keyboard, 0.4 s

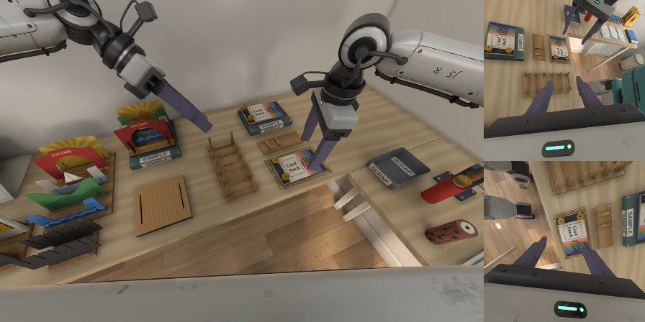R 183 367 303, -1 100 0, 3 0 100, 90. L -92 282 322, 66 74 -12, 32 -42 -85, 60. Base. Head -2 54. Camera 504, 0 81 59, 100 0 0

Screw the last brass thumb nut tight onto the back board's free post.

R> d1 r1
